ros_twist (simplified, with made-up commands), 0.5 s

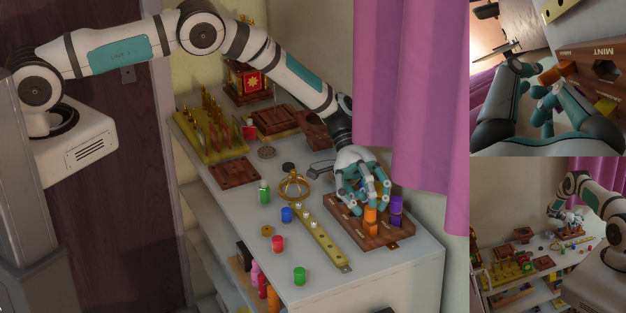R 496 -531 84, -47 -70 -53, 88 -39 -27, 31, tips 0 -26 146, -22 7 87, -9 -14 111, -16 21 147, -39 -13 146. Base. Camera -594 -1286 1115, 57 61 -55, 69 -72 -8

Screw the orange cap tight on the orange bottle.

twist: {linear: {x: -0.007, y: -0.002, z: 0.002}, angular: {x: -0.01, y: -0.01, z: 0.66}}
gripper: {position: 0.033}
thumb: {thumb_x: 0.000, thumb_y: 0.000, thumb_z: 0.000}
index: {index_x: 0.000, index_y: 0.000, index_z: 0.000}
middle: {middle_x: 0.000, middle_y: 0.000, middle_z: 0.000}
ring: {ring_x: 0.000, ring_y: 0.000, ring_z: 0.000}
little: {little_x: 0.000, little_y: 0.000, little_z: 0.000}
cmd_vel: {linear: {x: 0.000, y: 0.000}, angular: {z: 0.000}}
